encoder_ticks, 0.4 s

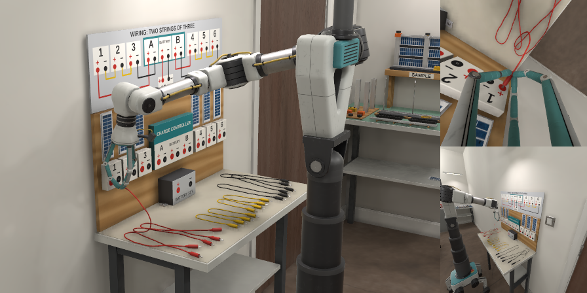R joints 75 -2 -94 72 70 -80 -17, 613 161 964, 12 0 -99, -6 100 0, 4, tips 0 -12 199, 3 3 198, -7 6 198. Torso joints 513. Base. Camera -625 1631 1631, 49 -83 -27, -86 -51 0
2902,2025,978,2866,2840,1136,1854,4,0,-12,199,3,3,198,-7,6,198,513,0,0,2048

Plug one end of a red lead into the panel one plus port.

2903,2043,963,2914,2793,1149,1895,0,0,-5,197,-4,-3,195,-1,0,196,513,0,0,2048
